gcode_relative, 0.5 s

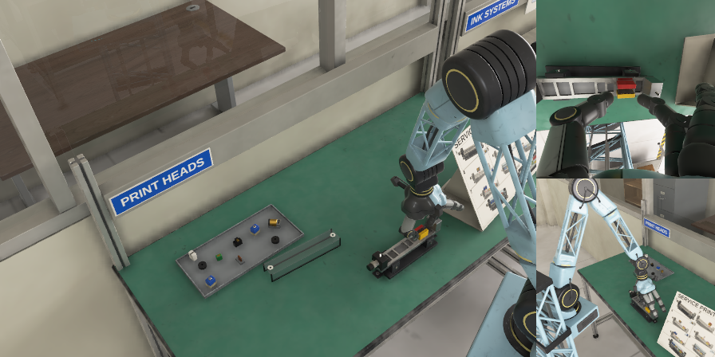R 425 -251 92, -5 -18 -98, -32 -93 19, 40, tips 0 -33 175, 30 115 164, 0 30 178, -30 118 162. Base. Camera 107 789 1279, 47 -56 -68, -81 -57 -8

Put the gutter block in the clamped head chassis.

G91 G1 X11.0 Y6.1 Z16.4 A0.2 B-0.1 C0.0 S34.6
M100 (thumb) 0.0 4.0 -0.1
M100 (index) 0.0 1.8 -1.9
M100 (middle) 0.0 -4.1 -0.5
M100 (ring) 0.0 1.4 -0.9
